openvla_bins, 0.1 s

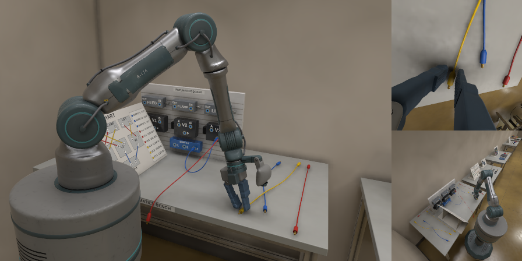R 177 271 1035, 23 97 11, 77 -11 -63, 20. Base. Camera 593, 3 -95 -31

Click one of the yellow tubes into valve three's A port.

129 130 127 127 127 128 57 128 128 128
